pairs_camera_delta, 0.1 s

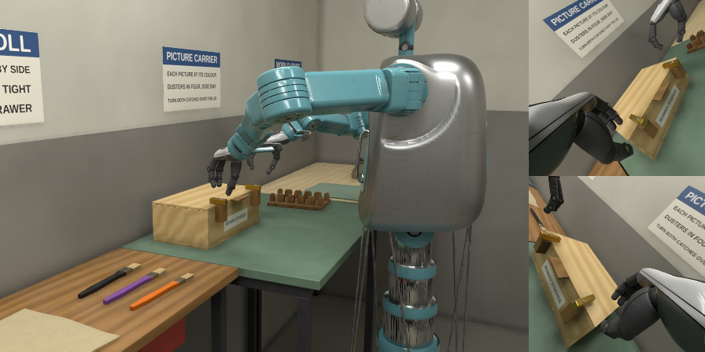R -12 -26 1675, -27 95 18, -96 -27 -5, 40, tips 15 19 124, 21 74 125, 4 74 125. L -111 28 1374, -18 91 37, 62 40 -68, 37, tips 15 -20 124, 21 -72 126, 4 -73 125. Base. Camera 465, 1 -98 -18

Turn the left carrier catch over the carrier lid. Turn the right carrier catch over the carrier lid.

R: position x=+20 y=-14 z=+27 rotation rx=+0.0 ry=+0.0 rz=-0.2 grip=+1 thumb thumb_x=+0 thumb_y=+0 thumb_z=+0 index index_x=+0 index_y=+0 index_z=+0 middle middle_x=+0 middle_y=+0 middle_z=+0 | L: position x=+7 y=-1 z=-40 rotation rx=-0.2 ry=-0.1 rz=-0.2 grip=+2 thumb thumb_x=+0 thumb_y=+1 thumb_z=+0 index index_x=+0 index_y=-1 index_z=+0 middle middle_x=+0 middle_y=-1 middle_z=+0
